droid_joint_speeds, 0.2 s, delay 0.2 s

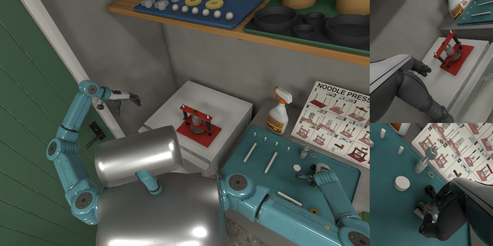R joints 89 133 -113 117 52 -32 46, 192 -626 20, 1 -1 -100, 77 -64 1, 12, tips 17 27 106, 17 65 108, 6 44 69. L joints 94 42 -60 81 97 -84 -20, 552 198 271, 0 0 -100, -50 86 0, 96, tips 15 12 123, 21 -106 124, 4 -106 125. Torso joints 342. Base. Camera -199 -162 986, 65 8 -76, -5 -99 -15

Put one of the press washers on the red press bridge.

[-0.37, 0.19, 0.72, 0.16, 0.73, -0.21, -0.37, 1.00, 0.000, 0.000, 0.000, 0.000, 0.000, 0.000, 0.000, 0.000, -0.010, -0.01, 0.00, 0.00, 0.00, 0.00, 0.00, 0.00, 0.00, 0.000, 0.000, 0.000, 0.000, 0.000, 0.000, 0.000, 0.000, 0.000, 0.002, 0.000, 0.000, 0.00]
